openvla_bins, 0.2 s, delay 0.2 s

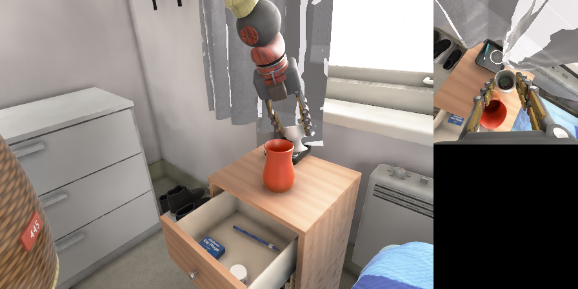R 194 -44 649, 42 65 63, 90 -19 -40, 51. Camera 1011, -9 -88 -46

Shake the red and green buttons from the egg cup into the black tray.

119 130 142 111 146 114 81
